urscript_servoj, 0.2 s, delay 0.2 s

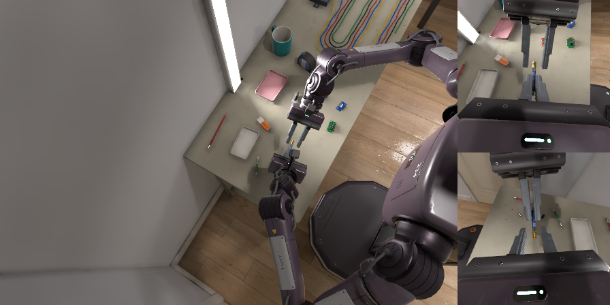R joints 40 43 -48 105 -65 4 -154, 443 -12 99, -1 78 -63, 96 18 20, 28. L joints 30 52 -45 121 -51 -13 -137, 436 31 100, 27 -71 -65, -96 -18 -20, 6. Torso joints 727. Camera 308 355 1145, 28 -20 -94, -84 -53 -14
servoj([0.7033, 0.7490, -0.8388, 1.8301, -1.1365, 0.0747, -2.6809]) # right
rq_move(190) # right
servoj([0.5201, 0.9072, -0.7842, 2.1105, -0.8974, -0.2223, -2.3929]) # left
rq_move(242) # left
set_torso([0.727])

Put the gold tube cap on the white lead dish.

rq_move(255) # right
rq_move(255) # left
